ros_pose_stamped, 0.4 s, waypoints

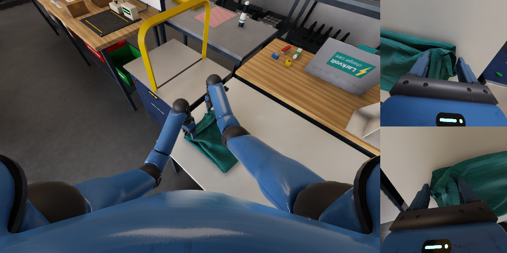R 626 -146 42, -12 -13 -98, -69 -70 17, 68. L 477 6 42, -9 -16 -98, 69 70 -18, 66. Base. Head 0 60. Camera 97 0 776, 50 0 -87, 0 -100 0
right_pose: {position: {x: 0.6259, y: -0.1457, z: 0.0421}, orientation: {x: 0.922, y: -0.378, z: -0.030, w: 0.082}}
right_gripper: {position: 0.0683}
left_pose: {position: {x: 0.4766, y: 0.0056, z: 0.0419}, orientation: {x: -0.375, y: -0.922, z: 0.091, w: 0.011}}
left_gripper: {position: 0.0664}
base: {forward: 0.0000, left: 0.0000, turn_left: 0.000}
head: {pan: 0.002, tilt: 1.046}

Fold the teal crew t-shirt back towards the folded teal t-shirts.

right_pose: {position: {x: 0.6311, y: -0.1407, z: 0.0437}, orientation: {x: 0.921, y: -0.379, z: -0.025, w: 0.084}}
left_pose: {position: {x: 0.4809, y: 0.0096, z: 0.0429}, orientation: {x: -0.375, y: -0.922, z: 0.090, w: 0.012}}
base: {forward: 0.0001, left: 0.0001, turn_left: 0.000}
